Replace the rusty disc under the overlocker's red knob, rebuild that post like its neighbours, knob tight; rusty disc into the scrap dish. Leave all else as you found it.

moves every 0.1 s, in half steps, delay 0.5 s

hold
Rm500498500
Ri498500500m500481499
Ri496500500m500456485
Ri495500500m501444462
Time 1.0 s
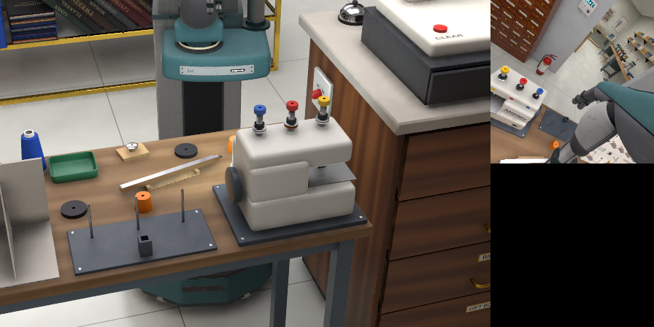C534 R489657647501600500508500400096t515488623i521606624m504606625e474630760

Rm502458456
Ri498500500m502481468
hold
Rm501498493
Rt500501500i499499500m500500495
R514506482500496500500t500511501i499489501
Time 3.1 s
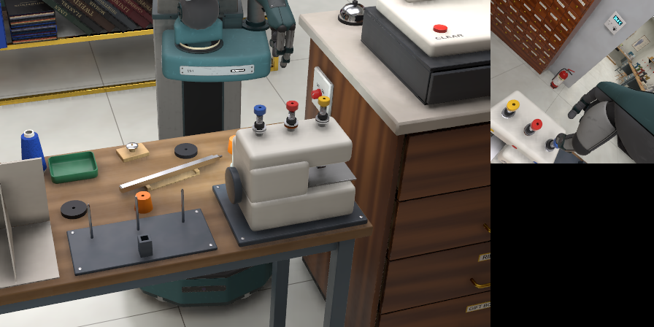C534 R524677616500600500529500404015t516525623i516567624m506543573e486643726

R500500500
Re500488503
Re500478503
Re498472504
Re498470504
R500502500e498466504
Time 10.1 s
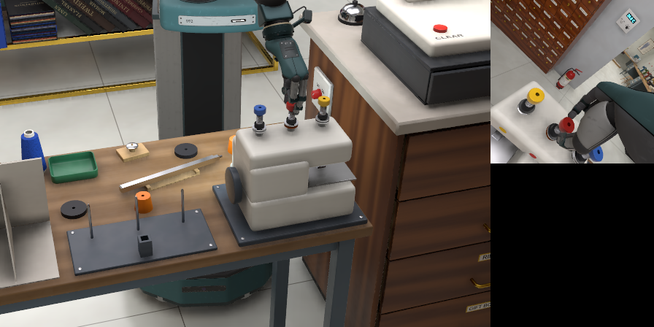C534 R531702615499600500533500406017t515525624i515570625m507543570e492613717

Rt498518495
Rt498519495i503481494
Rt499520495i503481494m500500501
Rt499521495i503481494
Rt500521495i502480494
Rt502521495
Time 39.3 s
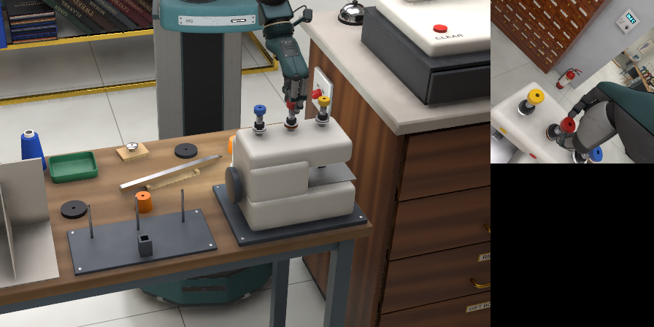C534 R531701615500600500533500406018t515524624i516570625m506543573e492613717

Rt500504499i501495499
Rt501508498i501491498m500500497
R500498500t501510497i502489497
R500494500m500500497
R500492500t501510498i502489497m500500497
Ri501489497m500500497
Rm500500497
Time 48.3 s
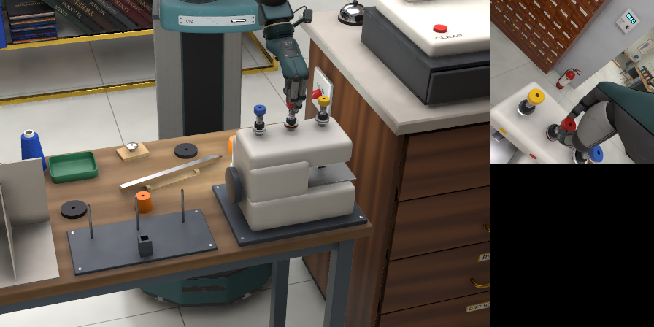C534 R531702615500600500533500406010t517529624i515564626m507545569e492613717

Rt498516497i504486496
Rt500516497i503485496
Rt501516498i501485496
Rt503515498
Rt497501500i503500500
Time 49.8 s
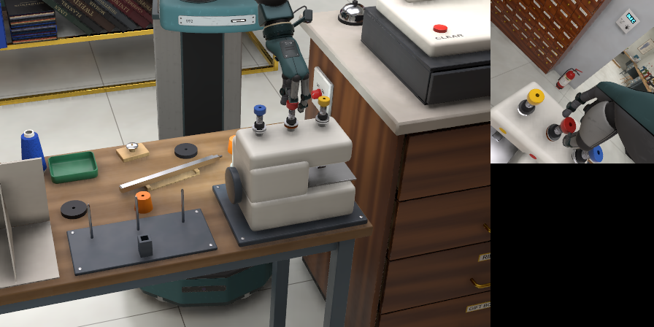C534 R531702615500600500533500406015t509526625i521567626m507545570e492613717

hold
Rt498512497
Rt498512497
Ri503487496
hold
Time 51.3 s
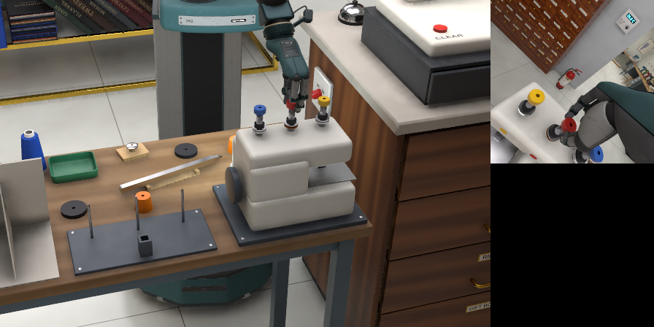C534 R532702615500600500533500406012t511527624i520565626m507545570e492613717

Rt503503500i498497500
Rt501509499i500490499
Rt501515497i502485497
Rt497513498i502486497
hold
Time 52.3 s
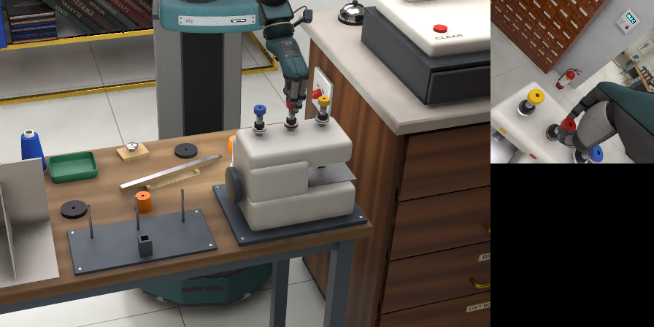C534 R531702615500600500533500406010t515529624i515564626m507545570e492613717

hold
hold
Rt503512497
Rt503506498i501494498
Rt502498499i500501499
Rt501495500i500505500
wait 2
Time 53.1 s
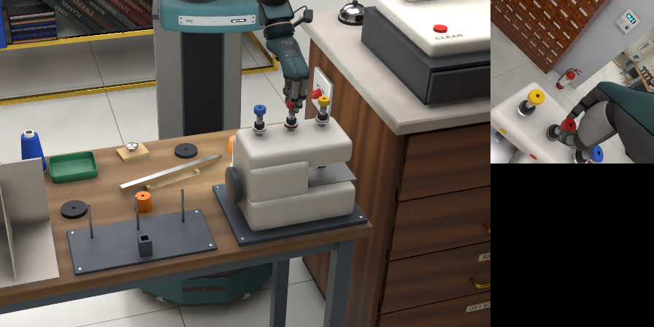C534 R532702615500600500533500406010t513529625i515564626m507545570e492613717

hold
hold
hold
Rm500500502
Ri500500499m499500502
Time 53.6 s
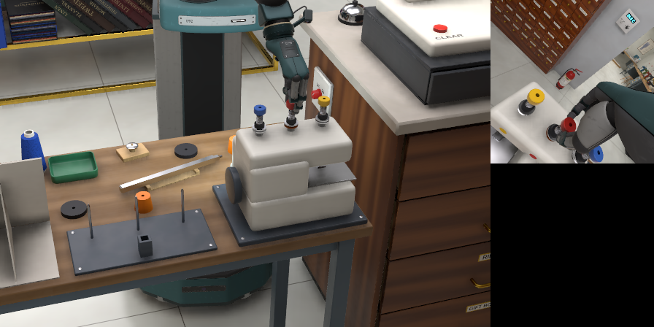C534 R531702615500600500533500406017t515524625i515569626m507545570e492613717

Ri500501499m499500502
R500498500t500499500i500502500m500500502
R500496500t500503500i500498500m500499503
Rt500506500i500496500m500499502
Ri500494500
Rt500505500i500495500
Rt500502499i500499499
Rt500506498i500495498m500500499
Rt500509497i501492497m500500497
Rt500510498i501491498
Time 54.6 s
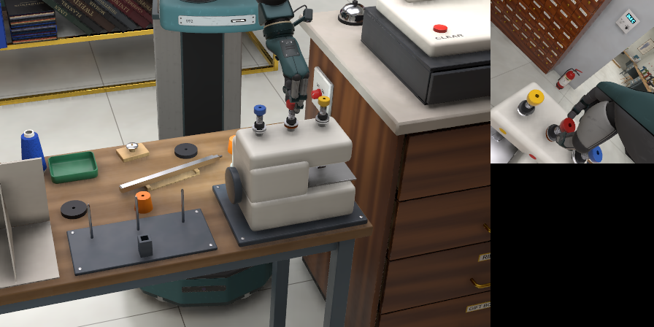C534 R531701615500600500533500406013t516527625i516567625m506544574e492613717

Rm500500497
R499496498t501509498m500500497
R499492498m500500497
Rt501510497m500500497
R498498501
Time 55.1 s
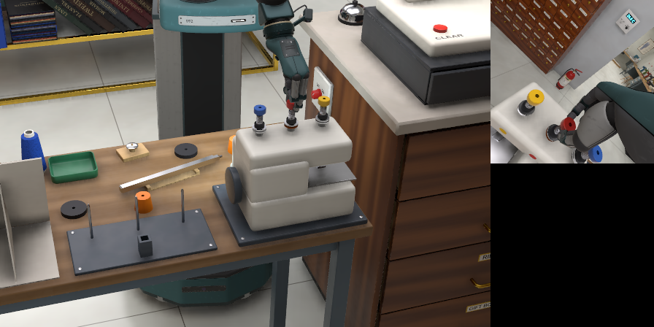C534 R531701615500600500533500406010t515529624i515565625m506544572e492613717

Rm500500497
hold
R500500500
R500490500m500500497
R500478500
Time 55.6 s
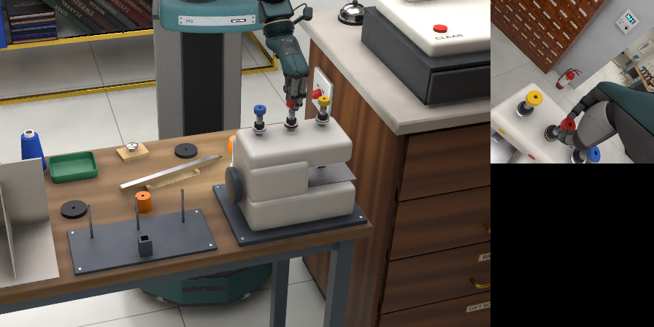C534 R531700615500600500533500406010t515530624i515565625m506544568e492613717

R482468503500502500500
R458464507500506500500
R431472512500512500500
R411488514500514500500
R401504514500516500500
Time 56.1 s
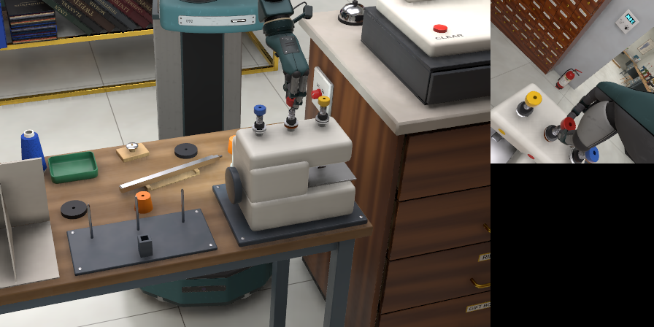C534 R531698615500600500533500406010t515530624i515565625m506544564e491612718

R400518513500518500500
R402530513500516500500
R404538515501516502500
R407548512501516502500
R411554512500516500500
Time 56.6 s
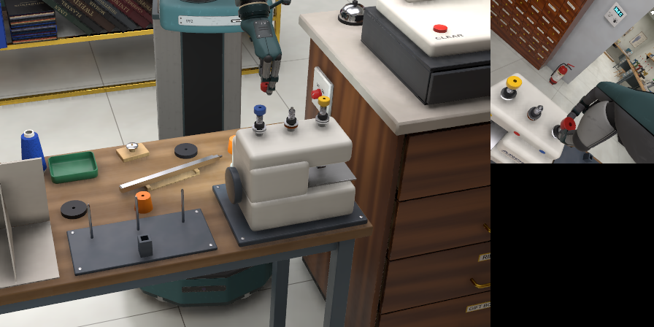C534 R512693618500600500523500403010t515530624i515565625m506544563e484606725

R414560512500516500500
R417562512500516500500
R418564511500514500500
R418566511501514502500
R417564512500514500500
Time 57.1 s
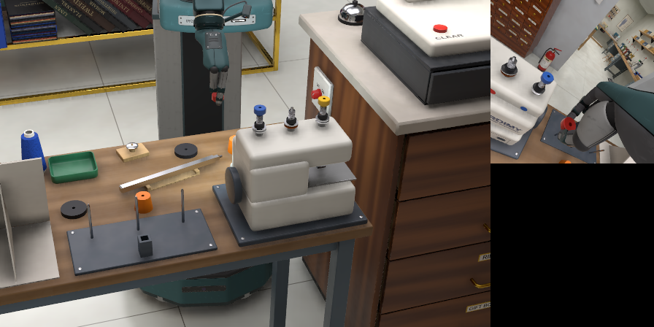C534 R487705622500600500507500400010t515530624i515565625m506544563e476605725

R418564514498516501500
R418564514500516500500
R420564513500516500500
R418566511498516501500
R420564513498514501500
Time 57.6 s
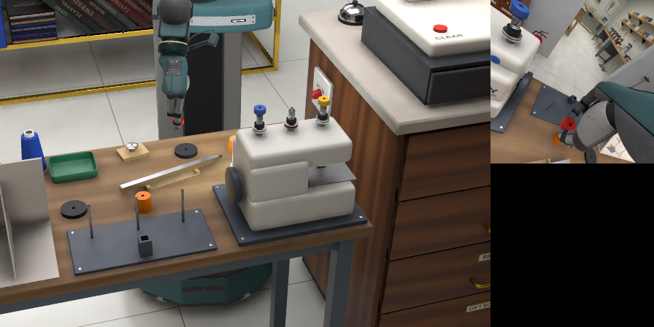C534 R466722625500600500492500400010t515530624i515565625m506544563e469609718

R420564513500514500500
R420566513500516500500
R431570512500514500500
R447574510500510500500
R469566506
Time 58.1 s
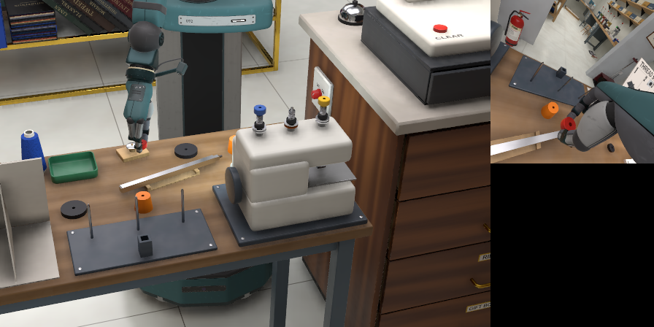C534 R446739628500600500479500402010t515530624i515565625m506544563e462616711

R487550502
R497532502498500501500
R498516501
R498506501
hold
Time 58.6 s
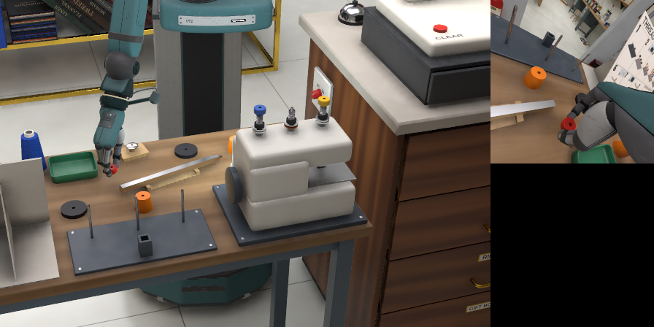C534 R429760631500600501467501406010t515530624i515565625m506544563e450631702

hold
Rt500507498m500501500
Rt500503499i500496499
Rt500499500i500501500m500499500
Rt500498500i500503500m500499500
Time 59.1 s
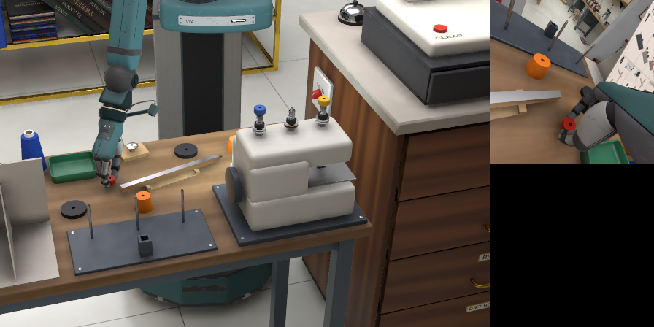C534 R428764631500600500467500406010t515530624i515565625m506544563e449635700

Rt500497500i500504500
hold
Rt500497500i500501500m500500502
Rm500500506
hold
R500490500t500499500i500501500m500500506
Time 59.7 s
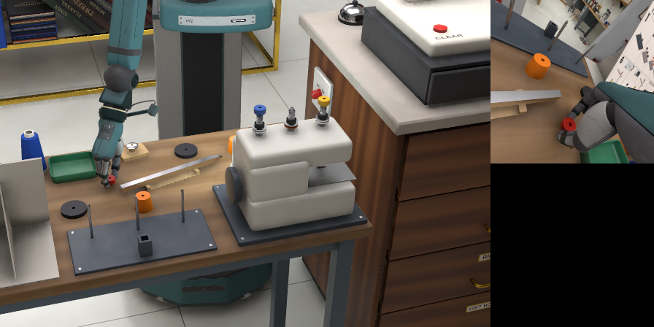C534 R428764631500600500467500406013t515528624i515567625m506544563e449635700

R500476500m500500502
R500468500m500500502
R500466500m500500502
R500476500m500499503
Rm500500502
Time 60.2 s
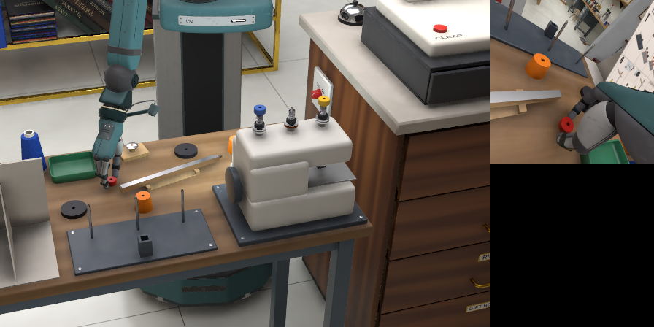C534 R428764631500600500467500406017t515525624i515569625m506543568e449634700

Rm500500502
R500500500
Rm500501501
Rt500498501i500502501
Rt500489502i499513502
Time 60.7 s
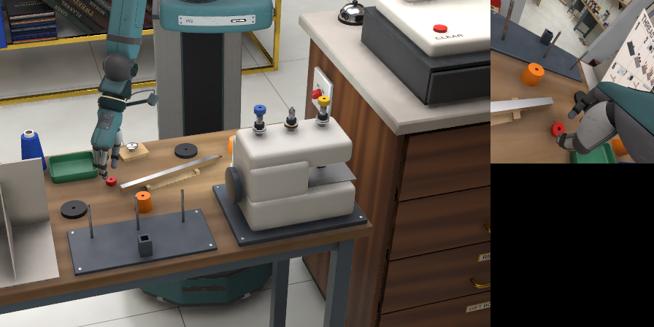C534 R428757631500600500467500406017t515524624i515570625m507543572e450629703

Rt500476502i499525501
Rt500469499i500528498
Rt500474497i501522496
hold
hold
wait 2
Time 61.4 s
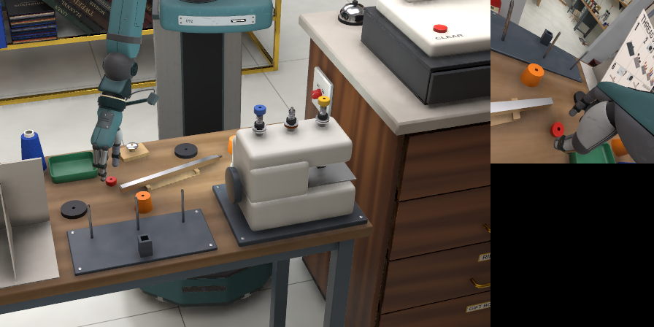C534 R428757631500600500467500406043t515508627i514589627m507544574e450629703

hold
hold
R518470497500496500500t500514501i500485501
R536440495500492500500t501516500i500482497
R560428493500488500500t500514498i500484495
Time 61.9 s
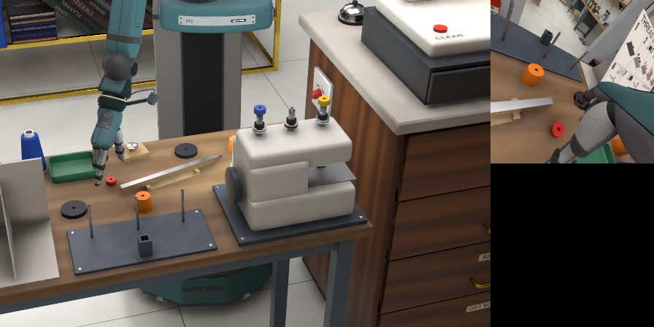C534 R428757631500600500467500406072t515488623i515605624m507544574e450629703

R576430488500486500500t500510492i501486483
R584432485502484499500t501512485i501489486
R586432485502482499500t501510486i501490490
R589430486500482500500t501512489i501490497
R589432486500482500500t501511495i501495499
R588432487502484499500t501509498i501495500
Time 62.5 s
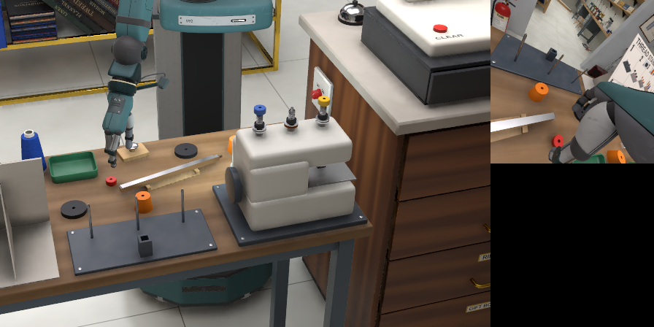C534 R440742629499600499475499403043t515506621i516583618m507544574e458619709

R589432486502484499500t500503499i500497500
R589432486500484500500
R589432486500484500500t500499500
R589434486500484500500t500501500
R592436486500484500500t500501500i500498499
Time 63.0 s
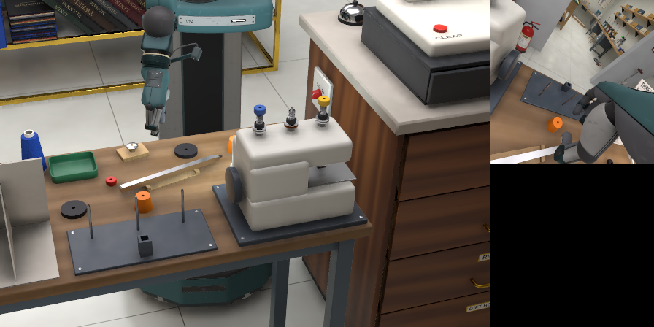C534 R463723625499600500491500400019t517523606i517570607m507544574e468610718

R594440485502484499500t500503500i500500501
R598446484500482500500t500501500i500498500
R602456483500482500500i500501500
R606466485500482500500t500501501
R610482483500482500500t500501500i500501500
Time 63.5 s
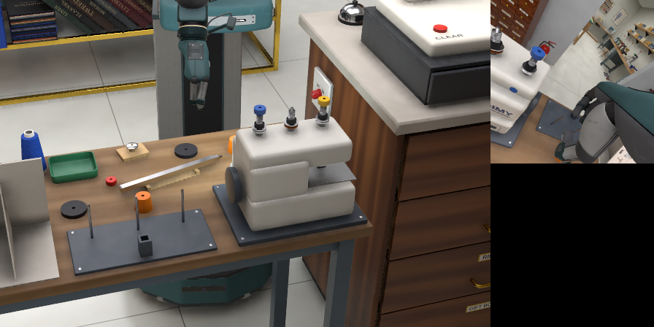C534 R487705621499600500507500400016t517524606i517567607m507544574e476605724

R608498484499484498500
R596520485499486498500
R577540490500488500500
R545550496
R516550501499498498500
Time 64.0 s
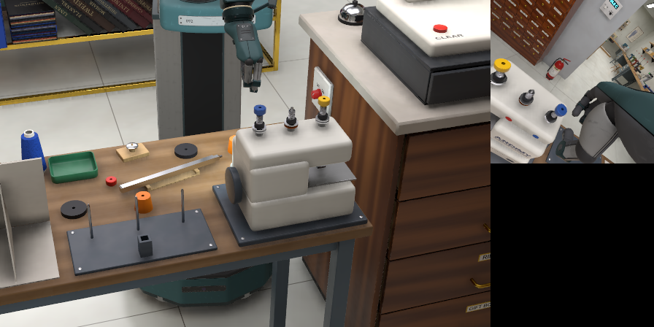C534 R514694617499600500525501403014t517526607i517567607m507544574e485607723

R504544502
R501538502
R500524500
hold
hold
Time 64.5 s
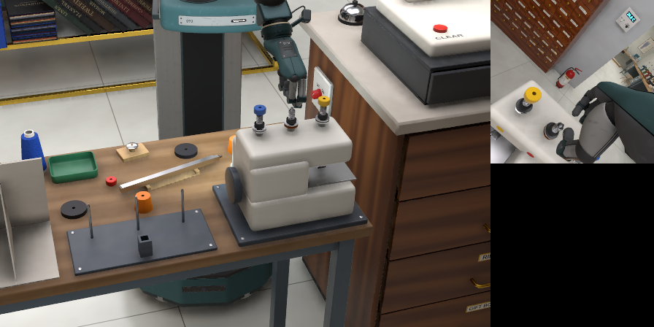C534 R530704614499600500533501406014t517527606i517567607m507544574e492614716

hold
R502502499
R502504499t501505500i501495500
R500504500
hold
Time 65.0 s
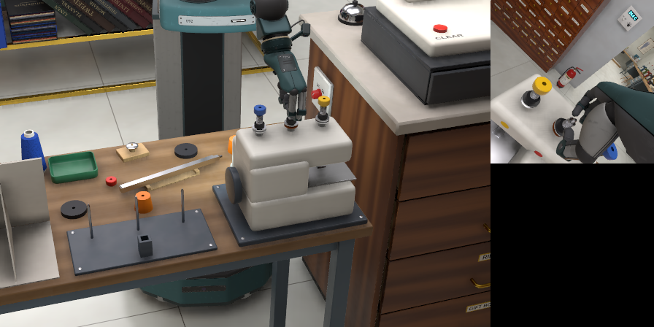C534 R531709614500600500533500406014t517527606i517567607m507544574e492615714

Ri500495500
Ri500495500
Rt500501500i500495500
Rt500503500i501495500
Rt500500499i500499499
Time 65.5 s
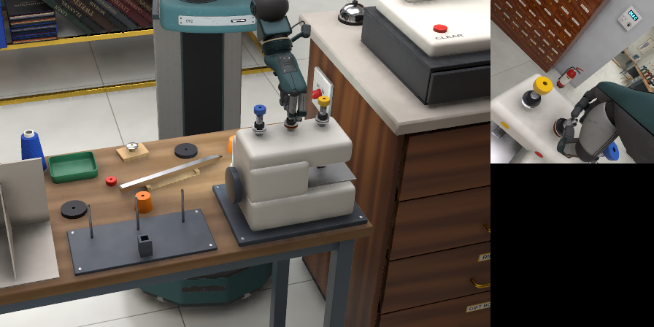C534 R531710614500600500533500406007t518531606i518563608m507544574e493616714

Rt500502498i500498498m500500497
hold
Rt501504499i501497499m500500497
Rt500503500m500500497
Rt500502500i501496499m500500497
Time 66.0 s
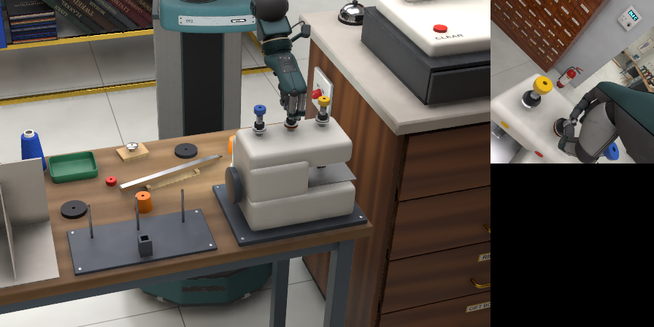C534 R531710614500600500533500406004t518532607i518558608m507544574e493616714

Rt500501500i500497499m500500497
Rm500500497
R500498500
R500488500m500500499
R500474500
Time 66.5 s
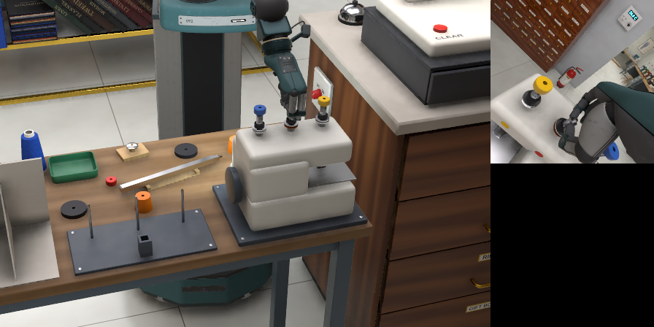C534 R531710614500600500533500406003t518533606i519558608m507544569e493616714

R500468500
R500466500
R500466500
R494468502
R474464512500504500500
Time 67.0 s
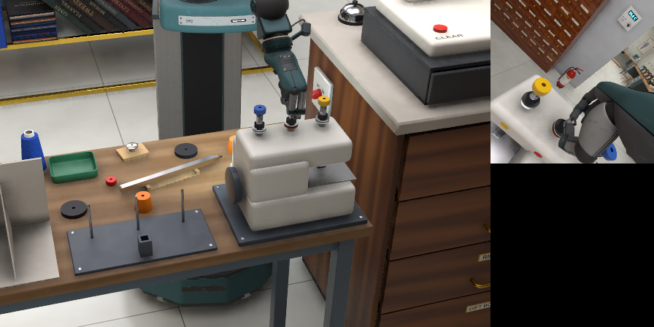C534 R531707614500600500533500406003t518533606i518558608m507544566e492615715

R450464527500508500500t500502499
R426478541500510500500
R409500548501514502500
R406526548501514502500i501496498m500500499
R411544544501514502500t500503499i501495498
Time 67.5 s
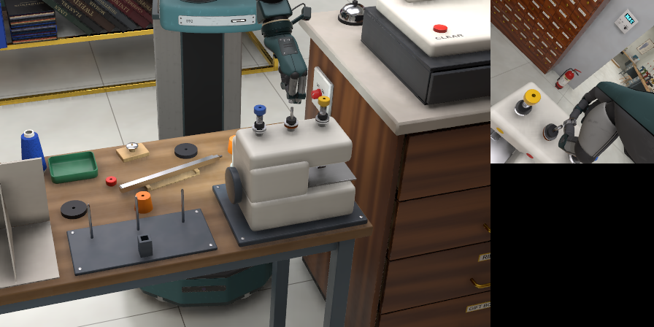C534 R530699615500600500533500405003t518533606i518558608m507544566e491612717

R415556544500514500500
R418564541500514500500m500501499
R422570539501514502500
R423576538501514502500
R425576536500514500500
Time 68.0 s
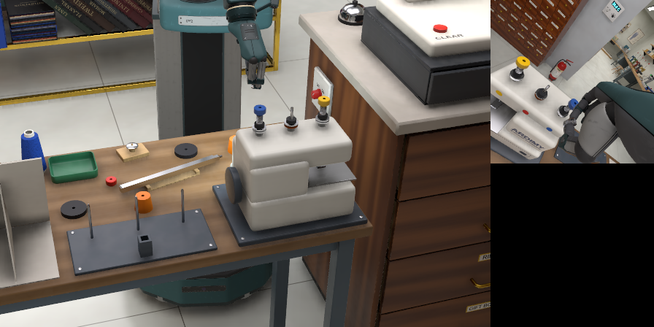C534 R508699627500600500522500402003t518533606i518558608m507544566e483603728

R426576535500516500500
R428578537501516502500
R428576537501516502500
R428576537500516500500
R428576537500516500500
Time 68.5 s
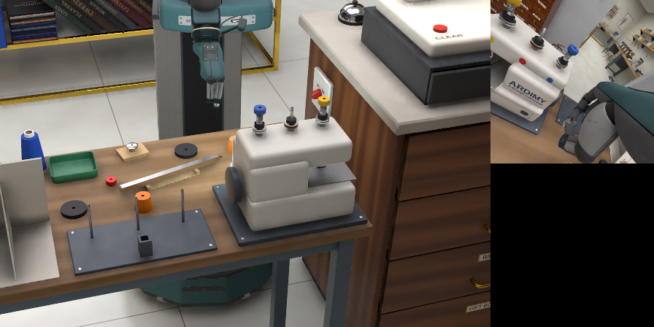C534 R488718638500600500508500400003t518533607i518558608m507545565e477603729

R426578535500516500500
R429580536500516500500
R440582530498514501500
R456580521498510501500
R474566512
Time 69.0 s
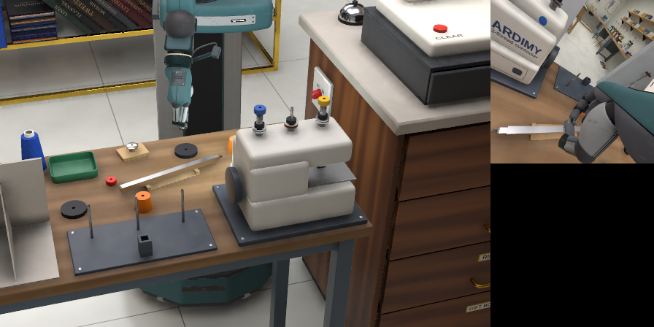C534 R467741649500600500491500400003t518533607i518558608m507545565e469610717

R489546506500502500500
R497526502
R498514501
hold
hold
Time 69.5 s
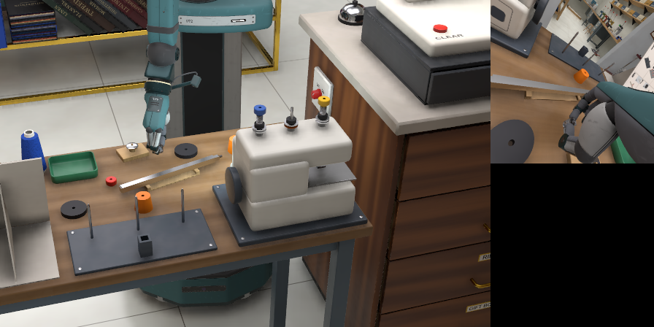C534 R454763655500600500480500402003t518533607i518558608m507545565e460624704

hold
Rt500502499i501498499
Rt499500500i500499500
Rt500498500i500502500
Rt500495500i499504499
hold
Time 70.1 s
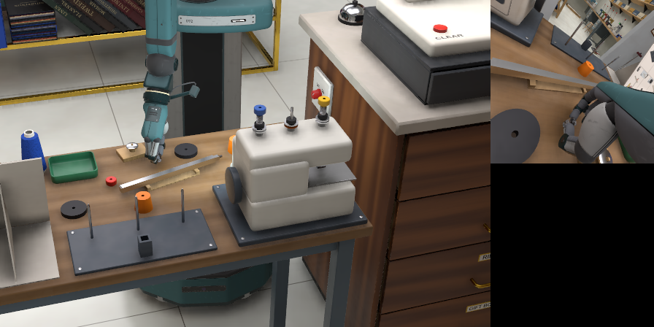C534 R453767656500600500480500402003t518533607i518558608m507545565e459628701

Rt500498500i499504500m500500501
Rt500501500m500499505
Rm500499507
Rm500499507
hold
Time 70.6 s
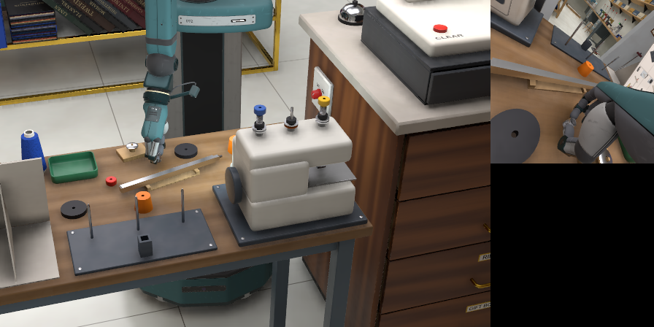C534 R453767656500600500480500402009t518529606i518561608m507545565e459628701

Rm499500503
hold
hold
R500490500
R500480500
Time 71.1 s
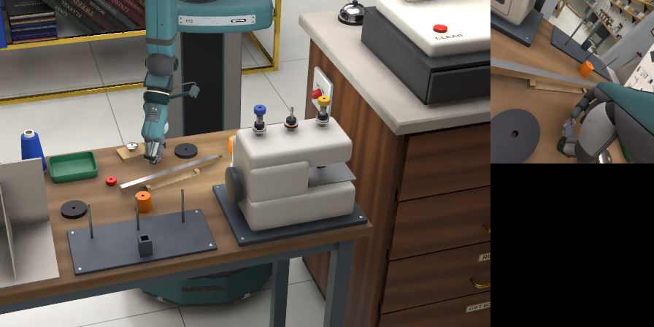C534 R453767656500600500480500402009t518530606i518564608m507543573e459628701

R500472500
R503466498t499494500i500505499
R516446491500496500500t498492501i499507499
R534426482500492500500t499493501
R551420474500488500500t499497500
R563422468502484499500t500499499
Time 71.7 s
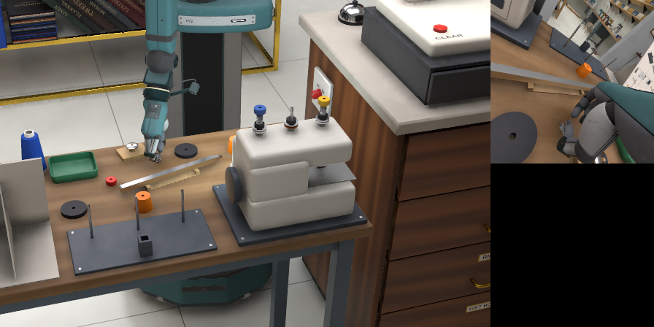C534 R453763656500600500480500402009t518530606i518564608m506543574e460624704

R570422463502482499500
R571422462500482500500
R571422464500484500500
R571422464500486500500
R572422463500486500500
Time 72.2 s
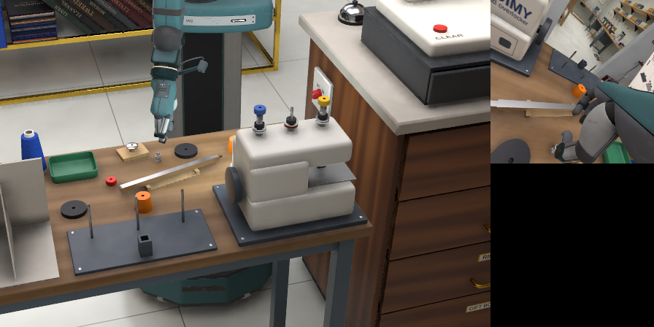C534 R463744650500600500489500401020t517523607i517571607m506544574e467612716

R572424463500486500500
R574422462500486500500
R574424462500486500500
R577428462500486500500
R578432461500486500500
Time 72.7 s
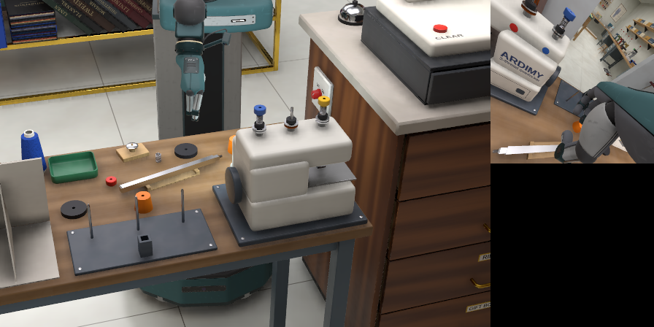C534 R482722640500600500504500400020t517522606i517571607m506544574e475604727

R583440458500486500500
R589450456499486498500
R592468453499486498500
R595488454500486500500
R586516458500488500500
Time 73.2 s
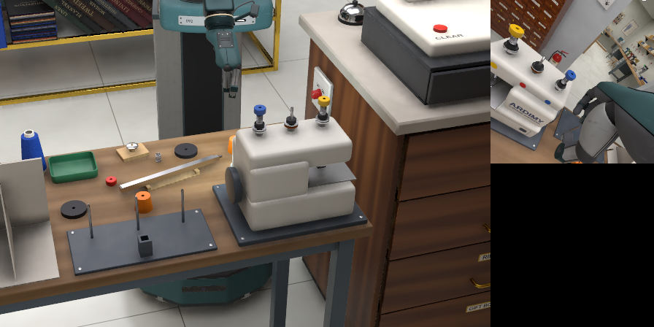C534 R502702629499600500518500402020t517522606i517571607m506544574e480602730

R569540466499492498500
R538558481499496498500
R512568496
R502564503
R501556502
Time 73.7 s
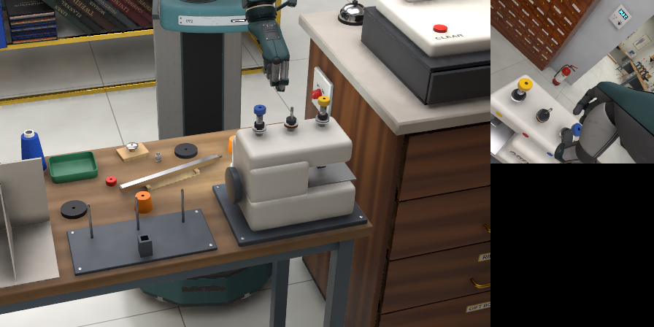C534 R526696617499600501531501405020t517522606i517571607m506544574e489609721

R500534500
hold
hold
hold
R500502500
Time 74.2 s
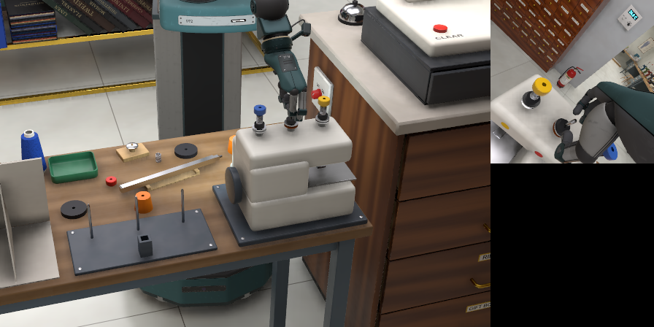C534 R531712614500600500533500406020t517522606i517571607m506544574e493616713

R498504501t501506500i501494500
R498504501t501512500i502488500
hold
Ri500495500
Rt500496499i500500499
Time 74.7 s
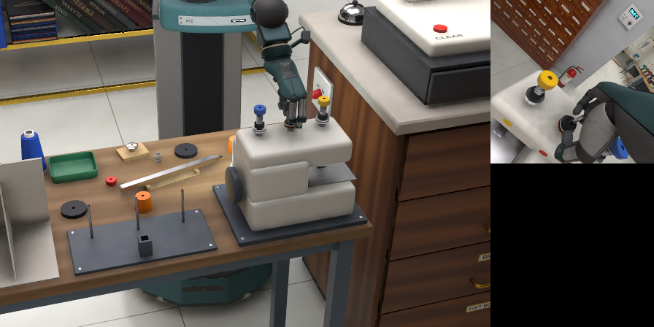C534 R531714614500600500533500405020t517522606i517571607m506544574e493617713

Rt500497498i500497498m501500498
Rt500498498m501500497
Rm500500497
Rt500502500i501495499m500500497
Rt500503500m500500497
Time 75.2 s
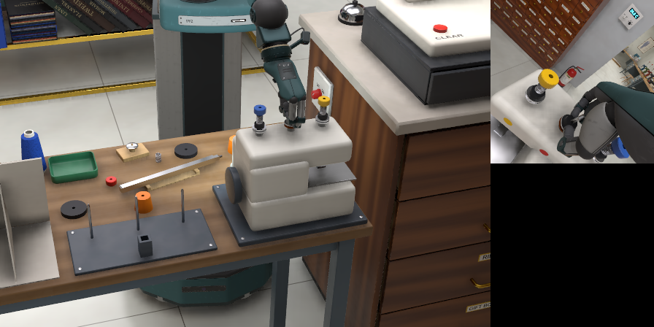C534 R531714615500600500533500405008t517530607i518563608m506544574e493617712

Rm500500497
R498498501i501495498m500500497
R500486500t500502499m500500497
R500474500m500500497
R500466500m500500497
R500464500
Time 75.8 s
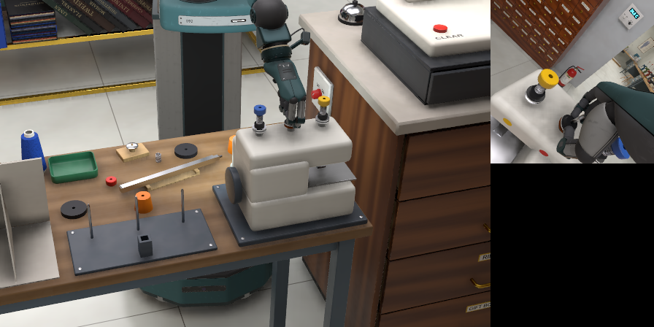C534 R531714614500600500533500405008t518529606i518561608m506544570e493617712

R500464500
R500464500m500501498
R500466500
R499468506
R502464526500498500500
